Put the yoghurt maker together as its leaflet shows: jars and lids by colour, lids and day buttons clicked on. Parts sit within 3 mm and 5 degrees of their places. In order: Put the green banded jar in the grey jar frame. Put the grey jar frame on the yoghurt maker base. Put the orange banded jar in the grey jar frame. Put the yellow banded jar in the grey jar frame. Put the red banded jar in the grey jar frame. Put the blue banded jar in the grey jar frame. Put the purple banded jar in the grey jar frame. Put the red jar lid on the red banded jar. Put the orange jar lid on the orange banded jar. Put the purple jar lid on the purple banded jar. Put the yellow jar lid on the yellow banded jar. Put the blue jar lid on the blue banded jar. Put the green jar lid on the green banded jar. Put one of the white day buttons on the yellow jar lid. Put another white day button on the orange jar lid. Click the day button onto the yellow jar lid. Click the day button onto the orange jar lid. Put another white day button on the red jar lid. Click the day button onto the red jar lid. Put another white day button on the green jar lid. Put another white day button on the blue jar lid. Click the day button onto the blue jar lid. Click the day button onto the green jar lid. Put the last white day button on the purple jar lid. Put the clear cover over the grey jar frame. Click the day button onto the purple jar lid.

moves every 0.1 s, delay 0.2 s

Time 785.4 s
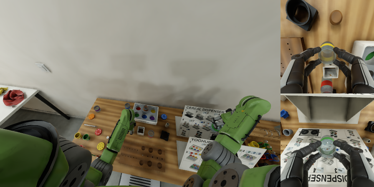C550 R635658310500600500401500511030t519478646i518524646m482523647r482476647e579614260 L481702320500600500519500598031t519523646i518476647m482477647r482524646e453645248

L501468514t499488496i500520493m500518493r500482494
L504464521
L512462528t499486495i500522492m500521492r500479493
L521463532t499489496i500519493m500517494r500483494
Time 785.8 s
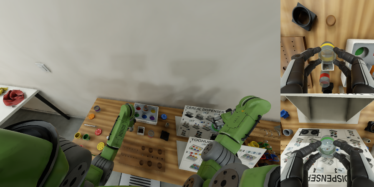C550 R635658311500600500401500511030t519478646i518524646m482523647r482476647e579614260 L481690325500600500519500598031t519523646i518476647m482477647r482524646e455643254

L531467532
L539472529500501500500
L544478527
L546483527t499487496i501521493m501519493r501481493
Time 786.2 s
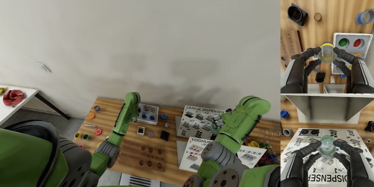C550 R635658310500600500401500511030t519478646i518524646m482523647r482476647e579614260 L491678337500600500519500598031t519523646i518476647m482477647r482524646e461638267

L546489528t499485495i501524491m501522492r501478492
L545494531t499484494i501526490m501524490r501476491
L542501534i501526490m501524490
L538506533t500483494
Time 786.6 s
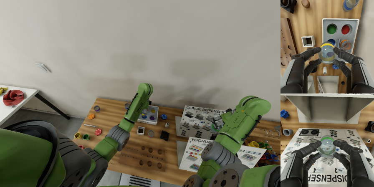C550 R634658310501600500401501511030t519478646i518524646m482523647r482476647e578614260 L513672351499600499520501598031t519523646i518476647m482477647r482524646e475629287

L524506522
L510503509
L505502504
L508504507t499487495i500522492m500520492r500480492
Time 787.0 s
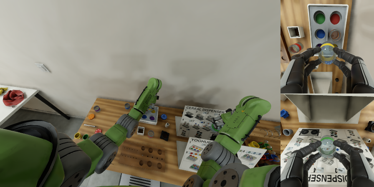C550 R634659310500600500401500511030t519478646i518524646m482523647r482476647e578614259 L524674360499600499520501598030t519522646i518476647m482478647r482523646e483624296

L517507514t499489496i500518494m500517494r500483494
L523510518t499487495i500521492m500519492r500481493
L518507513t499486495i500523491m500522491r500479492
Lt499484494i500526490m500524490r500476491
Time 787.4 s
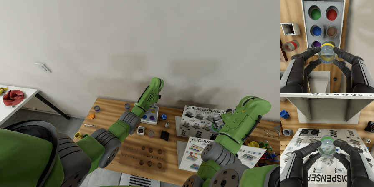C550 R635658310501600500401501511030t519478646i518524646m482523647r482476647e579614260 L531677366500600499520501598031t519522646i518476647m482477647r482523646e489620302

hold
Lt499489497i500518494m500517494r500483495
hold
hold
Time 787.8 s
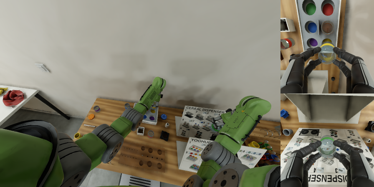C550 R634658310500600500401500511030t519478646i518524646m482523647r482476647e578614259 L532678367500600500520500598030t519522646i518476647m482478647r482523646e489619302

Lt499489496r500483494
hold
hold
hold
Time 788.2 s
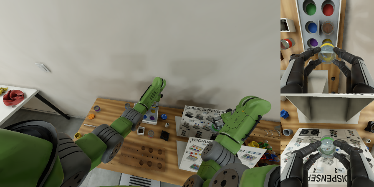C550 R634658310500600500401500511030t519478646i518524646m482523647r482476647e578614259 L533678367500600500520500598031t519523646i518476647m482478647r482523647e489619303

hold
hold
L498499499
L498499500
